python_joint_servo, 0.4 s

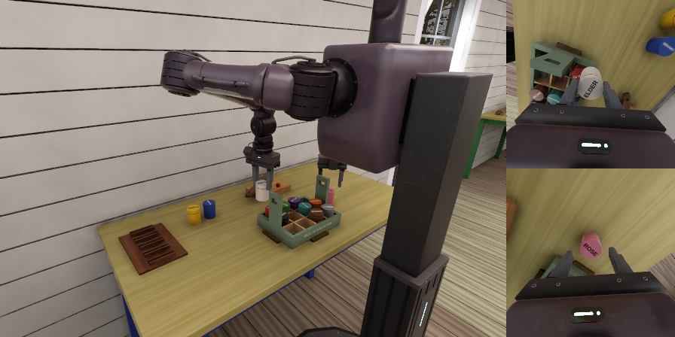R joints 92 55 -125 125 -62 -17 21, 322 -215 90, 0 0 -100, -70 -71 0, 68. L joints 98 35 -112 123 -72 -4 101, 356 113 165, 0 0 -100, 97 26 0, 45. Torso joints 830. Base. Camera -340 669 575, 75 -55 -37, -60 -80 0
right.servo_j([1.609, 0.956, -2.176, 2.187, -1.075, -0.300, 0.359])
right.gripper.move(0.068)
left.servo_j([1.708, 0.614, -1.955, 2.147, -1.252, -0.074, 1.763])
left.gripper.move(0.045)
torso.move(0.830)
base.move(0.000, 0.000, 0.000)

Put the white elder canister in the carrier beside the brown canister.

right.servo_j([1.608, 0.957, -2.177, 2.186, -1.073, -0.301, 0.357])
left.servo_j([1.742, 0.373, -1.925, 2.303, -1.244, -0.075, 2.152])
left.gripper.move(0.040)
